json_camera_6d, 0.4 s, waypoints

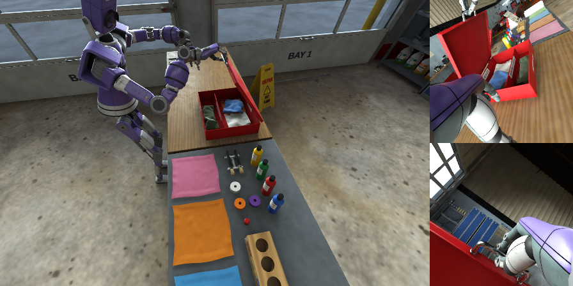R 51 -465 993, 75 32 58, 64 -58 -51, 0, tips 16 44 122, 22 53 124, 5 51 124, -12 54 122. L -152 -586 1376, 8 70 71, -65 -51 57, 53, tips 15 0 125, 15 -94 125, 6 -43 75, -10 -40 66. Base. Camera 1734, -2 -64 -76
{"right": {"position": [0.051, -0.465, 0.993], "rotation": [-0.177, -0.751, 0.636, 0.637, -0.580, -0.508], "gripper": 0.000, "thumb": [0.016, 0.044, 0.122], "index": [0.022, 0.053, 0.124], "middle": [0.005, 0.051, 0.124], "ring": [-0.012, 0.054, 0.122]}, "left": {"position": [-0.152, -0.586, 1.376], "rotation": [-0.760, 0.504, -0.411, -0.645, -0.505, 0.573], "gripper": 0.053, "thumb": [0.015, 0.000, 0.125], "index": [0.015, -0.094, 0.125], "middle": [0.006, -0.043, 0.075], "ring": [-0.010, -0.040, 0.066]}, "base": [0.000, 0.000, 0.000]}

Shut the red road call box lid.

{"right": {"position": [0.016, -0.445, 1.007], "rotation": [-0.177, -0.749, 0.639, 0.627, -0.586, -0.513], "gripper": 0.000, "thumb": [0.019, 0.066, 0.111], "index": [0.020, 0.039, 0.119], "middle": [0.005, 0.047, 0.122], "ring": [-0.012, 0.051, 0.121]}, "left": {"position": [-0.153, -0.587, 1.375], "rotation": [-0.760, 0.505, -0.410, -0.645, -0.505, 0.573], "gripper": 0.053, "thumb": [0.015, 0.000, 0.125], "index": [0.015, -0.094, 0.125], "middle": [0.006, -0.043, 0.074], "ring": [-0.010, -0.040, 0.066]}, "base": [0.000, 0.000, 0.000]}
